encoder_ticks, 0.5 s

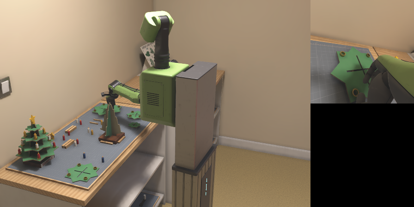R joints 41 25 52 -62 29, 653 -461 53, -1 -3 -100, 76 -65 2, 13, tips 17 27 106, 17 67 108, 6 44 74, -10 40 66. Torso joints 721. Base. Camera -565 1243 949, 43 -82 -38, -89 -46 -1
2511,2334,2637,1347,2376,13,17,27,106,17,67,108,6,44,74,-10,40,66,721,0,0,2048

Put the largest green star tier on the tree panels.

2517,2329,2607,1368,2381,13,17,26,107,17,67,108,6,44,73,-10,40,66,721,0,0,2048
